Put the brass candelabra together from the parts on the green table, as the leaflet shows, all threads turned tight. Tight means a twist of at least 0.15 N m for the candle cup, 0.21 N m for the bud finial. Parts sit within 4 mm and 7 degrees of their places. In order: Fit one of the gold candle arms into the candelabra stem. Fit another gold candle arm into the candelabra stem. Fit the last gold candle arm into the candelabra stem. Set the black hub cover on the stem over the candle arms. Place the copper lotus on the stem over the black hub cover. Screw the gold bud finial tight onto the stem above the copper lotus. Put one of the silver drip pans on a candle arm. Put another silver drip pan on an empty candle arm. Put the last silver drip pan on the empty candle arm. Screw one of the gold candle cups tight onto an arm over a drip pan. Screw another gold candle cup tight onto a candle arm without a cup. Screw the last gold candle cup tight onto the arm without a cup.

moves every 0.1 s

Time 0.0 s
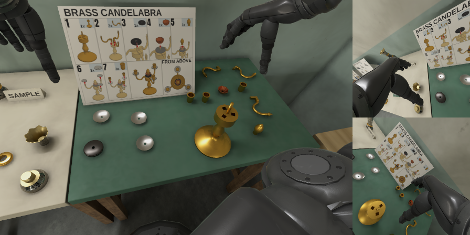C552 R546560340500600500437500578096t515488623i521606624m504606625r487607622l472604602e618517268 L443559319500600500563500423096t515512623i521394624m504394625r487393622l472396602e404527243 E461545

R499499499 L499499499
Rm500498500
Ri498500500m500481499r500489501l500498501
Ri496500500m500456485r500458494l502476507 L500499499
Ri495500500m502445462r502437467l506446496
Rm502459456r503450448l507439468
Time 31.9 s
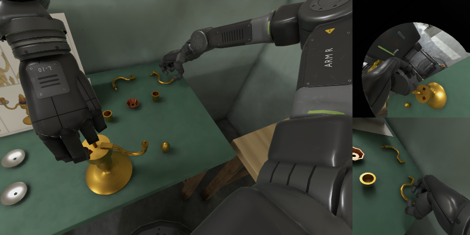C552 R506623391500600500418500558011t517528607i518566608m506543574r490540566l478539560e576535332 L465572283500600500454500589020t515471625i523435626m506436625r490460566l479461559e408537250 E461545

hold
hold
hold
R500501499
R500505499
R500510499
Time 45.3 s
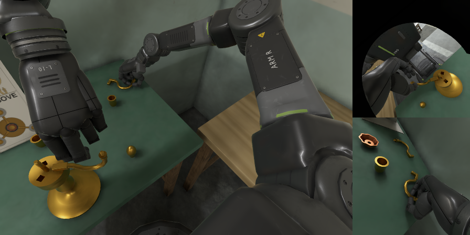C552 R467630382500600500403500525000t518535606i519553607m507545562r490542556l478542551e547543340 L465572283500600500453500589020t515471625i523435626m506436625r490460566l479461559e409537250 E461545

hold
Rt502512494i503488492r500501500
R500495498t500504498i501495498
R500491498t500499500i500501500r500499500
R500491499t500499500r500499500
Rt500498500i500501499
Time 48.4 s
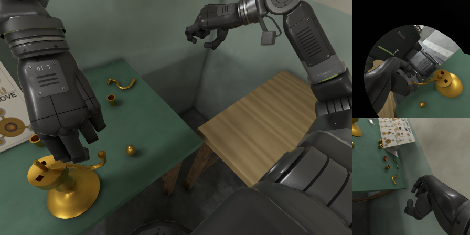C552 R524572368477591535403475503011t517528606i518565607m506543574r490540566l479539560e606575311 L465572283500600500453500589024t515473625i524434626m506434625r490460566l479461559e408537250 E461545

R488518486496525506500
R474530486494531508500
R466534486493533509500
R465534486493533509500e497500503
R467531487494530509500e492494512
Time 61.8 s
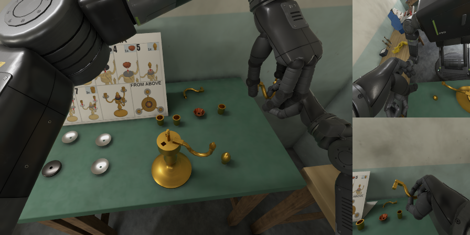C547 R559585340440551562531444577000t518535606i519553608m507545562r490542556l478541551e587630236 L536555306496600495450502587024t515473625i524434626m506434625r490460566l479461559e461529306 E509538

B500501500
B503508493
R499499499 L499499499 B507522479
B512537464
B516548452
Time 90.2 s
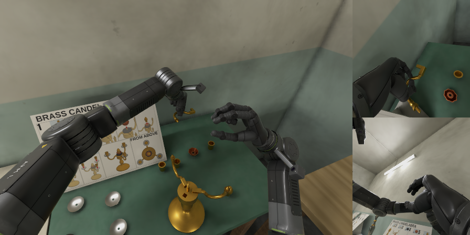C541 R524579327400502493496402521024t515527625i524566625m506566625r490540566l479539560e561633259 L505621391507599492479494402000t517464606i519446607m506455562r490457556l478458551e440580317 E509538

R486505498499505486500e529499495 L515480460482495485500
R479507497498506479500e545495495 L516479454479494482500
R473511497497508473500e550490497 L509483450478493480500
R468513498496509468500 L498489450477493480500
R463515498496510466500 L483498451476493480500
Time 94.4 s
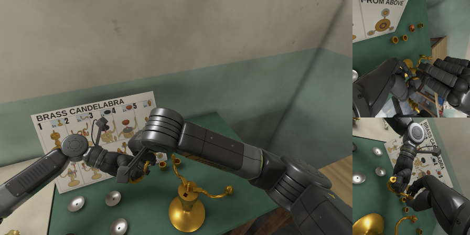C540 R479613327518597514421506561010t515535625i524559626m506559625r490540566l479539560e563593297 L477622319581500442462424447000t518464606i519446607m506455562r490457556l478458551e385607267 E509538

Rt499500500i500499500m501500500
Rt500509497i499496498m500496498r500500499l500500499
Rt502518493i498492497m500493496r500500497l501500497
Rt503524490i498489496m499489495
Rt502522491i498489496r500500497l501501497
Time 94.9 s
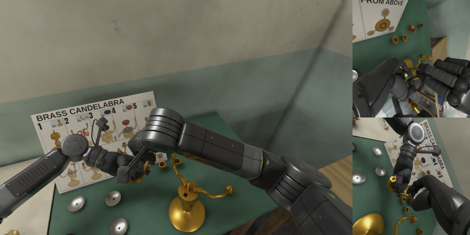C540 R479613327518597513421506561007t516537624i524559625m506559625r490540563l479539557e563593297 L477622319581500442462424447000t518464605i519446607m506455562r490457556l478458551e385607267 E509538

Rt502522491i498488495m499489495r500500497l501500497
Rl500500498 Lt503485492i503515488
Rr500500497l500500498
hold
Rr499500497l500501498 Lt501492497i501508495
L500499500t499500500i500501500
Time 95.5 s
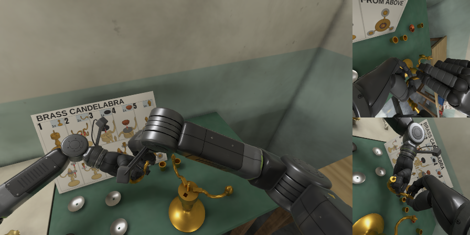C540 R479613327518597514421506561006t515537624i524558625m506558625r490540559l479540553e563593297 L477622319581500442462424447000t518464606i519445607m506455562r490457556l478458551e385607267 E509538

Lt500501500i500499500
Rr500501498l500501499 Lt500502500i500499500
Lt500502500i500498499
Lt500503500i500498499
Rr500502499l500501499 Lt500508500i499490499m500501504r500500503l501502502
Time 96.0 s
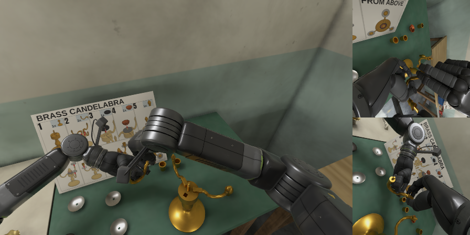C540 R479613327518597514421506561006t515537624i524558625m506558625r490541557l478541552e563593297 L477622319581500442462424447004t517467606i519442607m506455562r490457556l478458551e385607267 E509538

Lt500506500i499489500m500502507r500501504l500501503
Lt500503500i499493500m500502507r500502507l501502506
Li499498501m500500506l500501504
L498499501m500500505r500499503
L495499503i500501500r500500502l500500502
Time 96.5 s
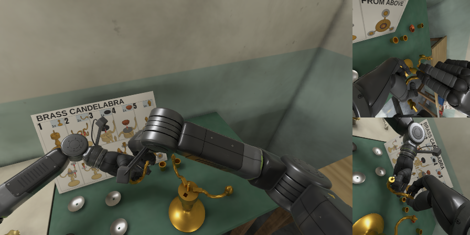C540 R479613327518597514421506561006t515537624i524558625m506558625r490543556l478542551e563593297 L476622319581500442462424447013t517473606i517433608m506457572r490459563l478460557e385606267 E509538

L489498508i500501500r500500502
L485498511
L482499513r500500501l501500501
R501498499 L483499512r500501501
R505498496499500501500 L486499509
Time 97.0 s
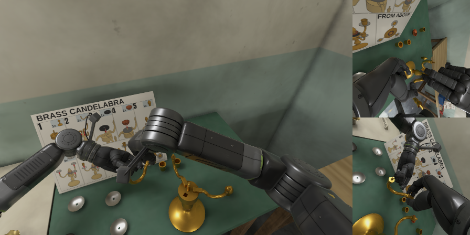C540 R479613327518597514421506561006t515537624i524558625m506558625r490543556l478542551e563593297 L469622325581500442462424447012t517472606i517433608m506457574r490459565l479460559e385605269 E509538

R510498492499500502500 L491499506l500501501
R518498484498499504500
R526497478496499505500
R534496471494498506500
R539496467494498507500
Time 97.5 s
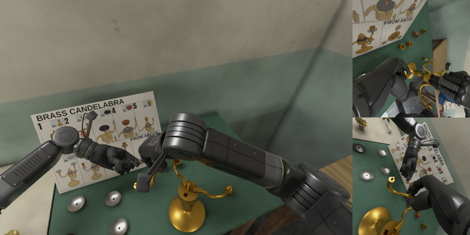C540 R488613319511599509420504559006t515537624i524558625m506558625r490543556l478542551e574597293 L467622327581500442462424447012t517472606i517433608m506457574r490460566l478461560e385605269 E509538

R539498466494498508500
R536500468494499507500
R528502475495499505500
R520503482496499504500
R511504490
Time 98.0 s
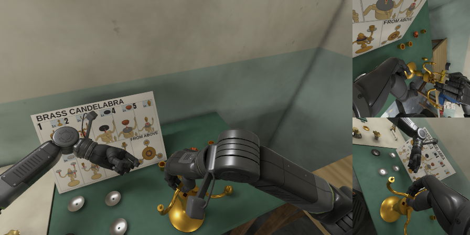C540 R503613306501600501418500557006t515537624i524558625m506558625r490543556l478542551e590603283 L466622327581500442462424447012t517472606i517433608m506457574r490460566l478461560e384605269 E509538

R506504495
hold
hold
hold
R501501499501500500500
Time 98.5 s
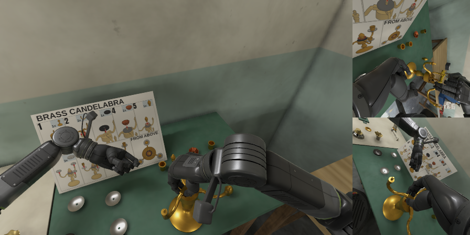C540 R504615305500600500418500557006t515537624i524558625m506558625r490543556l478542551e592604281 L466622327581500442462424447012t517472606i517433608m506457574r490460566l478461560e385605269 E509538

R501504498502499500500
R501506498503499500500
R501505498
R501503498502500500500
R501500499
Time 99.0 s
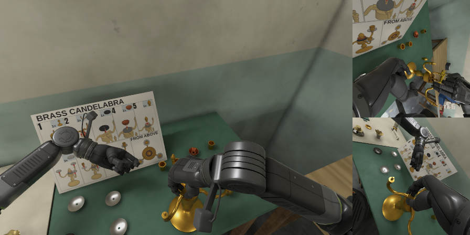C540 R504617304501600503417498556006t515537624i524558625m506558625r490543556l478542551e593605279 L466622327581500442462424447012t517472606i517433608m506457574r490460566l478461560e384605269 E509538

hold
hold
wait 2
R501500499
R501502499
R501503499
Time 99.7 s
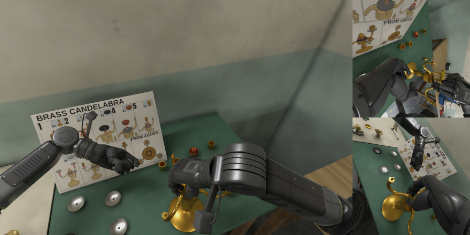C540 R504617304501600504417498556006t515537624i524558625m506558625r490543556l478542551e594606279 L466622327581500442462424447012t517472606i517433608m506457574r490460566l478461560e385605269 E509538

hold
R501500500
hold
hold
Rt503523491
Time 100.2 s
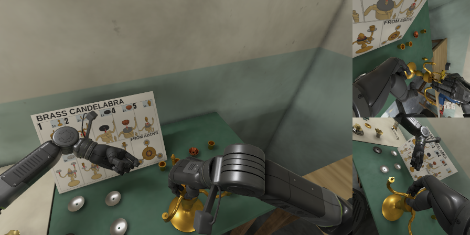C540 R504618304501600504417498556006t515537624i524558625m506558625r490543556l478542551e594606279 L466622327581500442462424447012t517472606i517433608m506457574r490460566l478461560e385605269 E509538

R501500499
R501501499
R501504499
R501506499
R501507499
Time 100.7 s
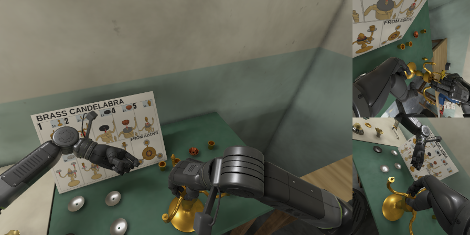C540 R504620304501600504417498556006t515537624i524558625m506558625r490543556l478542551e594607278 L466622327581500442462424447012t517472606i517433608m506457574r490460566l478461560e385605269 E509538

R500505499
hold
R501500499
hold
R501499499
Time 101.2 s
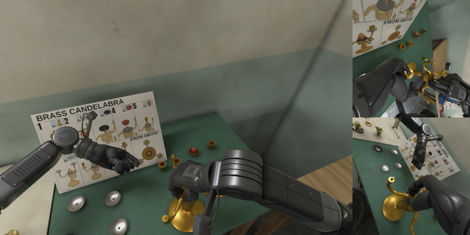C540 R504622304501600504417498556006t515537624i524558625m506558625r490543556l478542551e594608277 L466622327581500442462424447012t517472606i517433608m506457574r490460566l478461560e385605269 E509538

hold
Rt502517494i499491497m499492497
Rt501506498i500497499m500497499
Rt500499500i500501500m500501500
Rt500499500i499501500m500501500
R501498500500500499500t500499500i499502500m500502500
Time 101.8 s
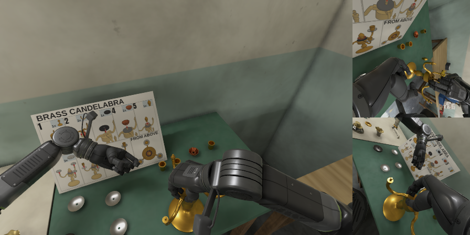C540 R504622304501600504417498556010t515534624i524560625m506560625r490543556l478542551e594608277 L466622327581500442462424447012t517472606i517433608m506457574r490460566l478461560e385605269 E509538

Rt500498500i500502500m500502500
Rt500496500i500504500m500504500
Ri500503500m500503500
Rt500497500r500498503l500500503
Rr500498506l501498505
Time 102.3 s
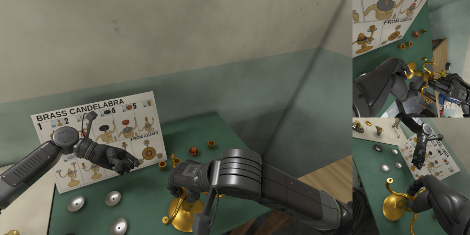C540 R504621305502600504417499556018t515530624i523564625m506564625r490542557l478542551e594607277 L466622327581500442462424447012t517472606i517433608m506457574r490460566l478461560e385605269 E509538

Rr500499504l501498506 E508506
Rm500501500r500500502l500499503 E532522
Rr500500502l500500502 E563544
Rl500500502 E587561
Rr500500502 E593565
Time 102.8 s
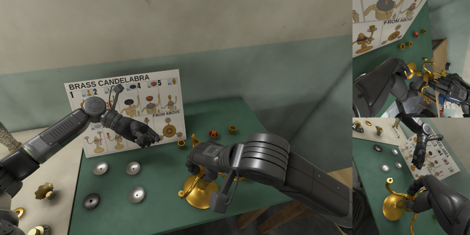C548 R519618303502600504430499571019t515530624i523564625m506564625r490541562l478540557e602604259 L487619332568500427452424455012t517472606i517433608m506457574r490460566l478461560e395602292 E520546

Rr500500502 E576553
Rr500500502
Rr500500502l501499501
hold
hold
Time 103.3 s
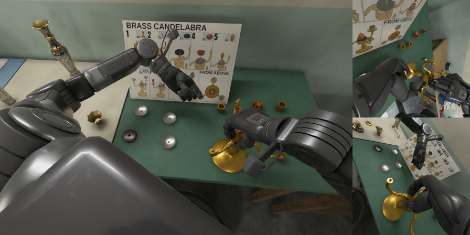C559 R538615297503600503451499587019t515530624i523564625m506565625r490541565l479539559e606601233 L514616334547500412442424469012t517472606i517433608m506457574r490460566l478461560e415598319 E535557

Rr500500501
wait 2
R500496499 L497501499503501499500t500505501i500495500
R501491498 L492503498506504498500t499511502i499490500
R502483498 L484506496511508496500t498514506i498485506
R505476496 L478510494515512495500t497512507i498488508
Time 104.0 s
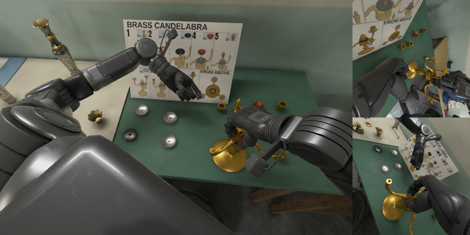C559 R539612297503600503451499587019t515530624i523564625m506565625r490541566l479539559e607599234 L511617333543505410438428467027t516482609i516424610m506457574r490460566l478461560e414598319 E535557

R512469493500500501500 L470514493520515493500t498507505
R521465488 L466516491524518491500
R532465483 L463517490526519490500t499502501
R539468478499501500500 L462517489527520491500t501501501
R545477475499501501500 L461518489527520491500
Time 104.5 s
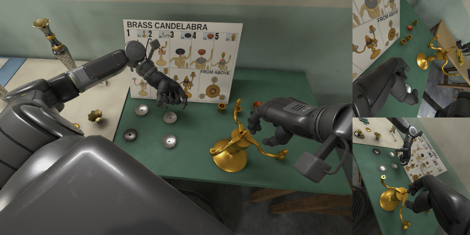C559 R550596291502600503451498587019t515530624i523564625m506565625r490541566l479539559e615590230 L494626329519537409420452464038t514490614i515417616m506457574r490460566l478461560e406593314 E535557

R547486474499501501500 L461518489527520491500
R551498473499501501500 L461518488527521490500
R551505472 L461517488526520491500e472468486
R550509472499501501500 L463517488525519491500e474466486
R549509473 L464517489524518492500e476473481
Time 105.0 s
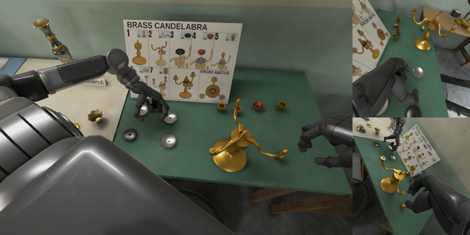C559 R573595279501600502453499588019t515530624i523564625m506565625r490541566l479539559e623586201 L474637325500572430405479478038t515490615i515417616m506457574r490460566l478461560e392581308 E535557

R549510474499501500500 L465518488524519491500e479497467
R551510473498501500500 L462518488525519491500e480511454
R549510474 L462518488524518492500
R544509476 L466515490521516494500
R533507483 L475512492515512495500
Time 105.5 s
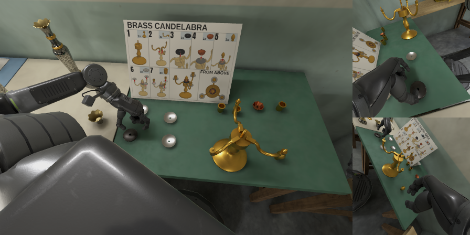C558 R597600266500600500454500589019t515530624i523564625m506565625r490541566l479539559e622576174 L457646321497594465400497503038t515490615i515417616m506457574r490460566l478461560e384583288 E535557

R523504489 L484508496510508497500
R513502495500501501500 L492505498506505499500
R506501499
L500500500
hold
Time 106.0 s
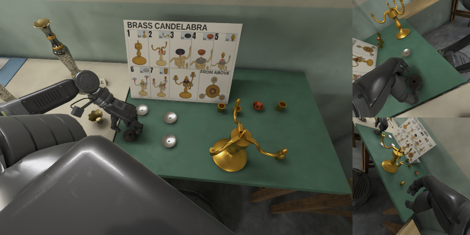C558 R603601263499600501455499589019t515530624i523564625m506565625r490541566l479539559e621572168 L452649320497597475401499511038t515490615i515417616m506457574r490460566l478461560e382584282 E535557

hold
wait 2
R501501502 L501500502
L501500503
R501501502
hold
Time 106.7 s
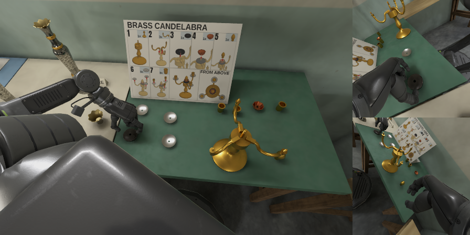C558 R603602263500600500455499589019t515530624i523564625m506565625r490541566l479539559e621572169 L452649321497597475401499511038t515490615i515417616m506457574r490460566l478461560e382584282 E535557

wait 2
R501500501 L501502500499500499500
L501506500
L502511500
L502514500
L501515500
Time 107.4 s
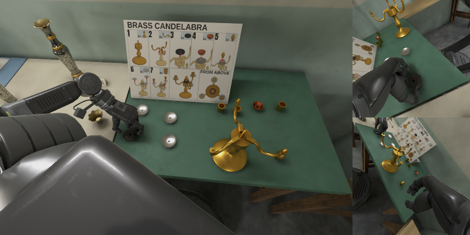C558 R603602264500600500455499589019t515530624i523564625m506565625r490541566l479539559e621572169 L452653321498596474401500511038t515490615i515417616m506457574r490460566l478461560e383586283 E535557

L500513500
L501510501
L501507500t500497496i500502496
L500508499t500494493i501508492
L500509499i501505493
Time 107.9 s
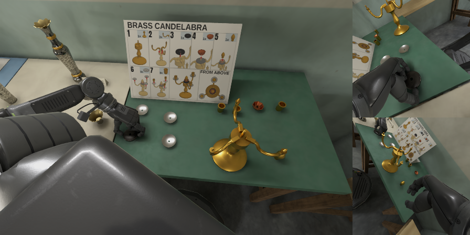C558 R603602264500600501455499589019t515530624i523564625m506565625r490541566l479539559e621572169 L452656321497597474401500511037t516489612i515418613m506457574r490460566l478461560e384587283 E535557

L501508500t499499500i500500499
L501507500t498493502i500506501m500500499r500500499l501499499
Lt498486501i501514500m500500497r500500497l501500497
Lt499479498i502520496l501500497
Li503519496m500500497r500500497l501500497
